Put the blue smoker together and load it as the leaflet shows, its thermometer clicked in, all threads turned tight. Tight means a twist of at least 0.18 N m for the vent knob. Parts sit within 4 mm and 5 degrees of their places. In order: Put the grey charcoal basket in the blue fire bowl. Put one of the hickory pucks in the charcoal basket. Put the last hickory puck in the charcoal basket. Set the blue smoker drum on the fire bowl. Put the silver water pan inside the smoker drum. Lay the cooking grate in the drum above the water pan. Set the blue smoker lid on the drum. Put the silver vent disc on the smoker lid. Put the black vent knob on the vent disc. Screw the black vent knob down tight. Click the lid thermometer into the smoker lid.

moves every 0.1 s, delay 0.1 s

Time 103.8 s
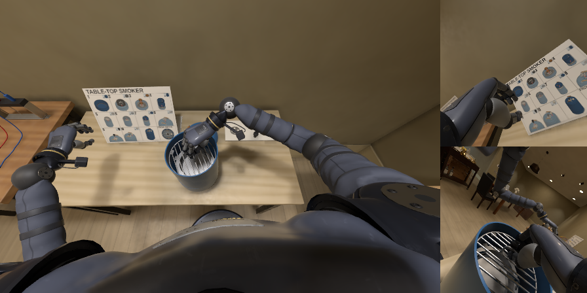C559 R473626316466591478424459449000t515544623i521552625m504547624r487546621l473549610e578602310 L372619332490582557515558420022t515472624i521434626m504434625r488433621l473432609e405619214 E490560

Rt500499500i500501500m500501500r500501500l500501500
Rt500495501i500503500m499506500r500507500l500505500
Rt500486501i500512500m499516501r499520502l499517500
Rm499516501r499517501l499517501
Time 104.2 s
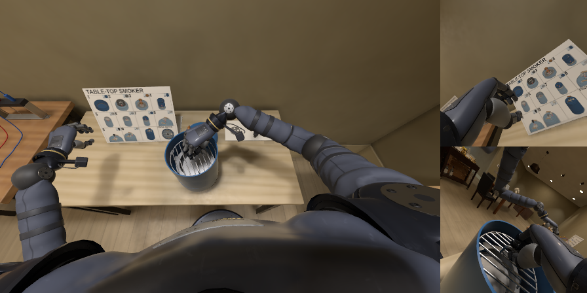C559 R473627316466591478424459449000t515541624i521555625m504551624r487550621l473552610e577602310 L372619332490582557515558420022t515472624i521434626m504434625r488433621l473432609e405619214 E490560

Rt500490500i500509500m501511501r500512500l500511500
Rt500495500m501505500l501506499
Rr501502500
Rm500501500
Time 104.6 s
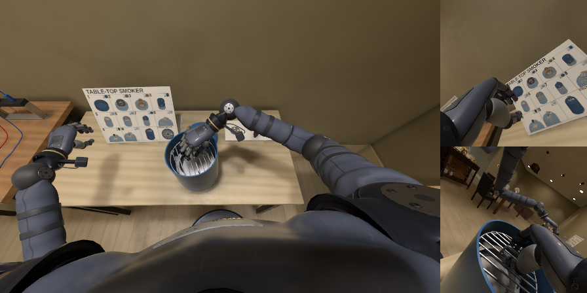C559 R473627316466591478424459449022t515529624i521566625m504565625r487565621l473567609e577602310 L372619332490582557515558420022t515472624i521434626m504434625r488433621l473432609e405619214 E490560

hold
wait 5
R500489500e502493505
R500477500
R500468500
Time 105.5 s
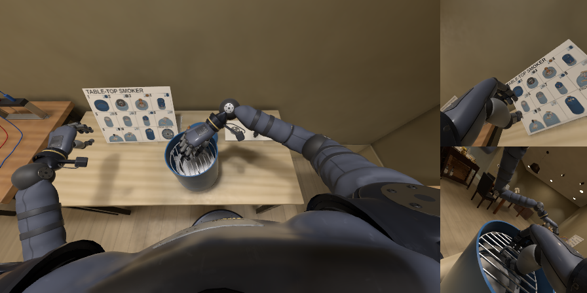C559 R473624316466591478424459449023t515528624i521566625m504566625r488566622l473568609e578600312 L372619332490582557515558420022t515472624i521434626m504434625r488433621l473432609e405619214 E490560

R500465499
R500468499
R500476500
R500486500
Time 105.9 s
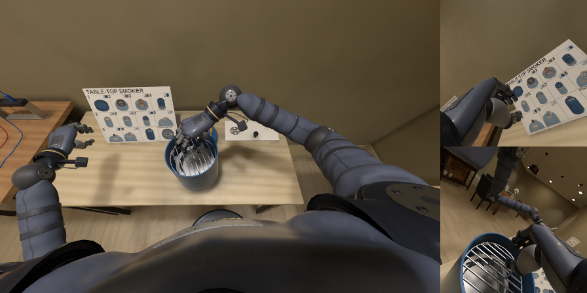C559 R473610316466591478424460449023t515528624i521566625m504566625r488566622l473568609e578595315 L372619332490582557515558420022t515472624i521434626m504434625r488433621l473432609e405619214 E490560

hold
hold
hold
hold
Lt499501500i500498500
